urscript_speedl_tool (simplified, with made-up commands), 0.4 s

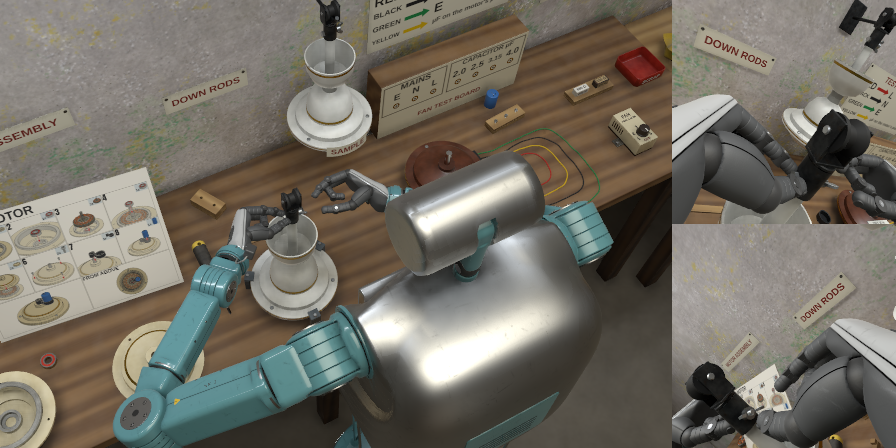R -13 1300 879, -86 -3 -50, -50 -10 86, 12, tips 15 27 124, 15 66 125, 6 43 75. L -94 1296 834, 82 35 46, 49 0 -87, 0, tips 15 -37 124, 16 -56 125, 7 -45 62. Base. Camera 2452, 1 84 53, 100 -1 0

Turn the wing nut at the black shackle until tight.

right: speedl(in_tool([0.001, -0.004, -0.011, 0.00, 0.00, 0.00]), a=5)
right: rq_move(192)
right: set_thumb([0.000, -0.026, 0.000])
right: set_index([0.000, 0.024, 0.000])
right: set_middle([0.000, 0.000, 0.000])
left: speedl(in_tool([-0.003, 0.001, -0.010, 0.00, 0.00, 0.00]), a=5)
left: rq_move(255)
left: set_thumb([0.000, 0.000, 0.000])
left: set_index([0.000, 0.000, 0.000])
left: set_middle([0.000, 0.000, 0.000])
set_base([0.000, 0.000, 0.000])
